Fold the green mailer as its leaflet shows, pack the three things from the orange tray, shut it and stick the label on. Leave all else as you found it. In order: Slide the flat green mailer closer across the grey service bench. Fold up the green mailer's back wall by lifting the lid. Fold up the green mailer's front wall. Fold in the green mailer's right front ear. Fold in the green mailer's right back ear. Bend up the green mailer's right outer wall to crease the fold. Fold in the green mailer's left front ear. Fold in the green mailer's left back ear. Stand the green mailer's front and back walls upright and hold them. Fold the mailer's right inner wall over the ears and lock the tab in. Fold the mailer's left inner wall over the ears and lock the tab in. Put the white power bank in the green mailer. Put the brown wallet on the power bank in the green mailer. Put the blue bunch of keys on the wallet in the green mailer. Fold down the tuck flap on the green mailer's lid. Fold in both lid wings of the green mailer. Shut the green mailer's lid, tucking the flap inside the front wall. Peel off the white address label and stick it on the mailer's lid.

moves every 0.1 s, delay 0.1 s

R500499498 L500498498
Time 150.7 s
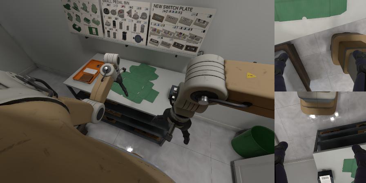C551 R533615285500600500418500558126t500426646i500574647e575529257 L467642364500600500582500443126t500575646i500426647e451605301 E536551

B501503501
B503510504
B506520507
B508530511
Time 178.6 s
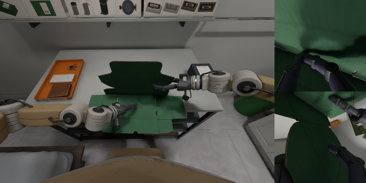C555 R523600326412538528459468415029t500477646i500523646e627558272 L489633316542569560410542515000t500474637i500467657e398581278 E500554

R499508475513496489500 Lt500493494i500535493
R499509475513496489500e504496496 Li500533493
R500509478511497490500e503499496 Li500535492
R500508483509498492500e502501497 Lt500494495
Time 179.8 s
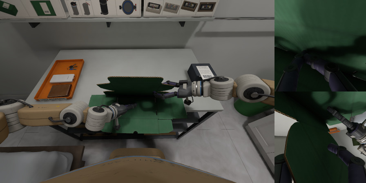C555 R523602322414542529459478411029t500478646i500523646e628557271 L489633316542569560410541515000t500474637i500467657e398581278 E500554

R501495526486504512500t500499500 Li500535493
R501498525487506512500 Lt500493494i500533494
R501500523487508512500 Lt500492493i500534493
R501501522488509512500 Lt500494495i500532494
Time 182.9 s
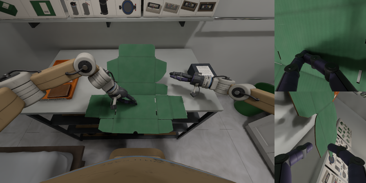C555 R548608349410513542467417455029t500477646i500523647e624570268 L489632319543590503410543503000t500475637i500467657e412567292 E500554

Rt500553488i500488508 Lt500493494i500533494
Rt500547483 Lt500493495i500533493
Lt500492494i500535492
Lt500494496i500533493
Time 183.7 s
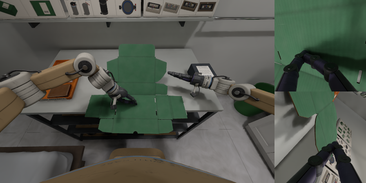C555 R548608349410513542467417455000t500521644i500532658e624570268 L489632319543590503410543503000t500474637i500467656e412567292 E500554

R488514453489506497500t500517485i500483499e519494473 Lt500495495i500533494
R486515449488507497500t500518484i500484499e517493474
R485515448487507497500t500518484i500484499 Lt500494495i500536493
R485515449487507498500t500518482 Li500533494
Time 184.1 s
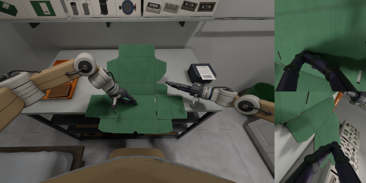C555 R544614333415523547461413471000t500520644i500531658e631569258 L489633319543590503410543503000t500475637i500467656e412567292 E500554

R485515448487507498500i500485499 Lt500493495i500532494
R485516448487507497500t500517483 Li500535492
R485515450487506497500t500517483i500486499 Li500532493
R484515450487506497500t500516484i500487499 Li500533493
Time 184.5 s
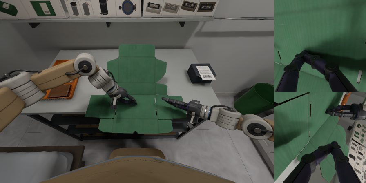C555 R539621312421535550455411492000t500519643i500530658e634568249 L489633319543590503410543503000t500474637i500467656e412567293 E500554

R485516449487507497500t500517483i500492500 Lt500495495i500532494
R485516448487507497500t500516483i500492500 Lt500495495
R485515450487507497500e493519487
R485515451488507497500t500516483i500493500e490523485 Lt500494494i500532495
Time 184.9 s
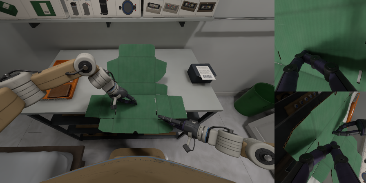C555 R533628291428548550452414514000t500518642i500530658e634573243 L489633319543590503410543503000t500474637i500467656e412567293 E500554

R483517455489506497500t500513487i500494500
R482520464490505498500t500512488i500488499
R480524480493504498500t500512489 Lt500494495i500533494
R477529496496502499500 Li500535493
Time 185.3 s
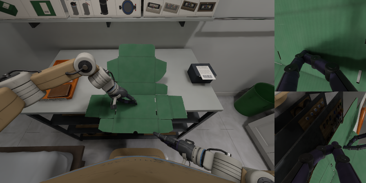C555 R527636273434559547450419532000t500520639i500531658e628583236 L489632319543590503410543503000t500475637i500467657e413567293 E500554

R478525510t500511490i500491500 Li500533494
R485514520i500490500 Lt500493494
R493499520i500490500 Lt500492494i500535493
R498484512t500511491i500487499 Lt500494495i500533494
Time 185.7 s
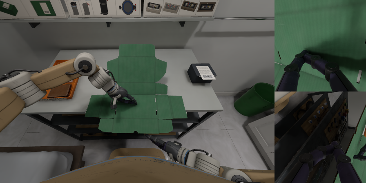C555 R519646275435561546450421535000t500520639i500532658e620592239 L489632319543590503410543503000t500475637i500467657e413567293 E500554

R500474505499499499500 Lt500493495i500533493
R500469504499498499500t500511491 Lt500493494i500535492
R500468507499497499500t500514488 Lt500490491i500532494
R500469510499496499500t500511491i500491499 Lt500493494i500533494
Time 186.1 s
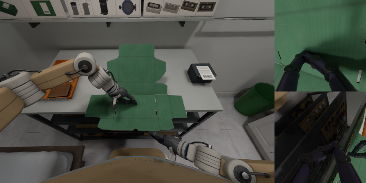C555 R519638279435562544449422535000t500520640i500529658e621590243 L489632319543590503410543503000t500475637i500468656e413567293 E500554

R500471515499496498500t500511490i500490499 Lt500493494i500532494
R500475519499495498500t500511490i500489499
R501480523499495498500t500512489i500489499 Lt500493493i500533495
R502485525498496498500e499467542 Li500536494
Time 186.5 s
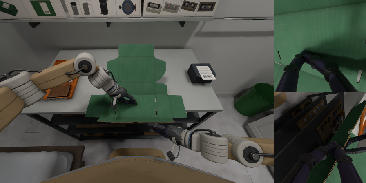C555 R519628283435564541445423533000t500521639i500529658e624582256 L489632319543590503410543502000t500474637i500467656e412567293 E500554

R502491528498496498500t500512489i500489500e497470536 Li500533495
R501496530498496498500t500510491e495476529 Li500534494
R501501529499496498500t500511490i500488499e494484521
R501505528499497498500t500510491i500484498e494490515 Lt500492493i500533493
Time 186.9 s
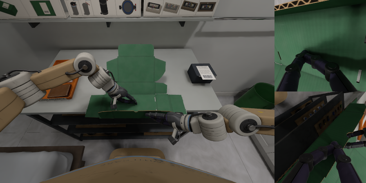C555 R519624295434567534441425531000t500521639i500531658e623571269 L489632319543590503410543502000t500475637i500467657e412567293 E500554

R502507522499498498500t500513490i500481497 Lt500494495
R501506514499499498500t500513490i500490499 Lt500493494i500534493
R501503506t500513490i500487498 Lt500492494i500534492
R501498499500501500500t500514490i500491498 Lt500494495i500535492
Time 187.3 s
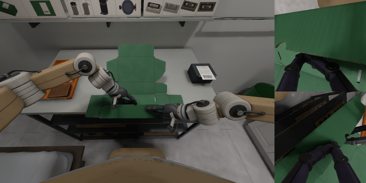C555 R519626303434568531438427529000t500518641i500531658e621568274 L489632319543590503410543502000t500475637i500468657e413567292 E500554

R500494490501502501500t500516488i500489497 Lt500492494i500532493
R499490480501504501500t500511492i500486497 Lt500494495i500533493
R498491473501505502500t500508494i500485497 Li500532494
R498495470501504502500t500509493
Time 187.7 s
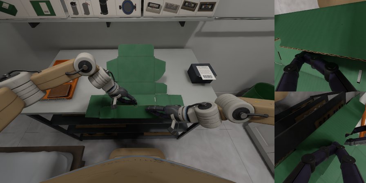C555 R520624300434568533439426530000t500525638i500532657e622569272 L489632319543590503410543502000t500474637i500467656e412567292 E500554

R498501470501504502500t500507493 Li500536493
R497505471501504502500t500508493i500487499 Lt500495494
R498506476501504502500
R500503487t500507493i500487500 Li500533495
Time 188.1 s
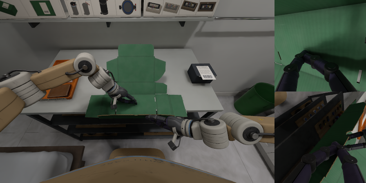C555 R519624288434565537443424532000t500525637i500532656e624576263 L489632319543590503410543502000t500475637i500467656e412567292 E500554

Rt500510490 Li500532495
R499499500500500500500t500508492 Li500535493
Rt500508493 Lt500491493i500533493
Rt500507494i500484498 Li500532494
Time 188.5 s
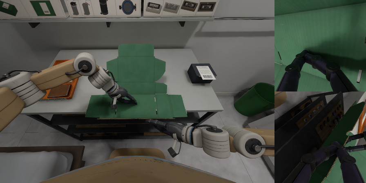C555 R519625285434565539445424533000t500525637i500533657e624579258 L489632319543590503410543502000t500476637i500468657e412567292 E500554

Rt500508493i500486499 Lt500493495i500533493
R509501497i500485498 Li500532494
R527504492t500507493i500487499 Lt500492493i500534493
R542506492500498499500t500508493 Li500532493
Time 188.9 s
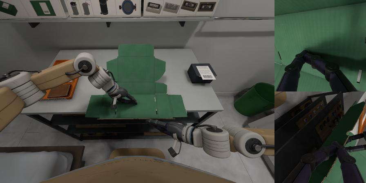C555 R519625285434565539445424533000t500525638i500532657e626578257 L489632319543590503410543502000t500475637i500468657e412567292 E500554

R548507497500497498500t500508492i500484499 Lt500494495i500534492
R550509503499495497500t500507493i500487500 Lt500492494i500532493
R551510508498493497500t500508492 Li500533493
R543508511497493497500 Lt500493494i500532494
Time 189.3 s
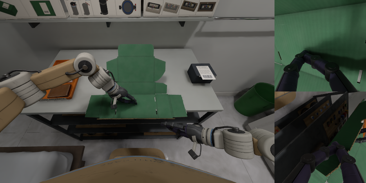C555 R540629284435567536441425531000t500524637i500532657e637563246 L489632319543590503410543502000t500475637i500468656e412567293 E500554

R530506511498494497500t500511490
R509502511499495497500t500508493i500487499
R491497514500495498500 Lt500494493i500532495
R484492520500492499500t500509493i500487498
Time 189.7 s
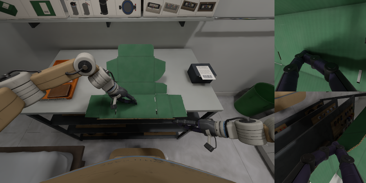C555 R553632288434570529436428528000t500524637i500533657e640555244 L489632319543590503410543502000t500474637i500467656e412567292 E500554

R486488526500488500500t500511491i500487498
R488486530500486500500t500508494i500486498e487502535 Lt500493494i500533494
R484486529500486500500t500508493i500484498
R478488525500487499500i500487499 Lt500492493i500535493
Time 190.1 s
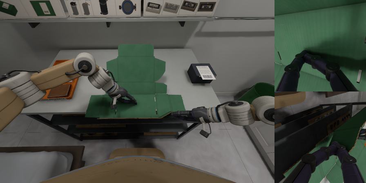C555 R547629297431570520433428519000t500525637i500532656e636558255 L489632319543590503410543502000t500475636i500467657e412567292 E500554

R472492518500490499500t500507493 Lt500492494i500533494
R469497511500493500500i500487500 Lt500493495i500535493
R467503503500495500500t500508492i500487500 Li500533493
R468507495500496500500t500507493i500484499 Lt500492494i500535492
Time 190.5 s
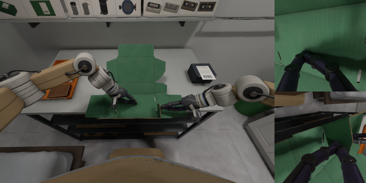C555 R538626306429570508430429507000t500525637i500532656e628561269 L489632319543590503410543502000t500475637i500467657e412567292 E500554

R470511488500496499500i500485499 Lt500494495i500533493
R477511485500497499500t500509492i500486499 Li500535492
R486508487501498500500t500507494 Li500533494
R494503491501499500500t500508493i500486498
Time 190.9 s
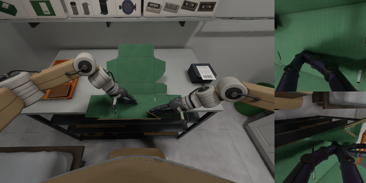C555 R525630303429571503430429503000t500524637i500532657e621566275 L489632319543590503410543502000t500474637i500467656e412567292 E500554

R497501495500499500500t500509493 Lt500495494i500532494
R502497502500500500500i500486498 Li500536493
R509492511500502500500t500511491i500487499 Li500533495
R516488515500503500500t500507493i500483498
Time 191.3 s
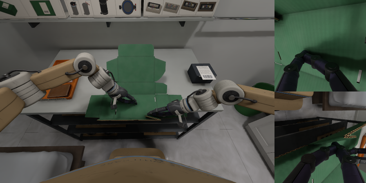C555 R524631301429570502430429502000t500525637i500532656e620567275 L489632319543590503410543502000t500475637i500467656e412567292 E500554

R522487512500504500500t500507493i500486499 Li500535493
R525489506500504500500t500507493i500483498 Lt500491493i500533493
R527492501500503500500t500507494i500487500
R529495500500503500500t500506494i500487499 Lt500493495i500533493
